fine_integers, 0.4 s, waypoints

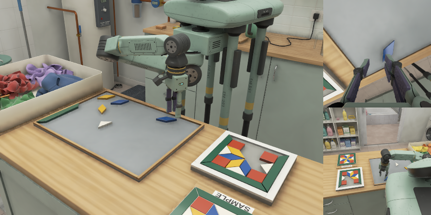R 478 164 68, 0 1 -100, -36 -93 -1, 40. Base. Camera 1187 822 576, -62 -64 -46, -72 69 1
47809,16391,6770,-30781,5758,-40,4028,0,0,0

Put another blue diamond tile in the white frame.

48296,12658,5567,-30781,6366,18,4028,29,5,-1
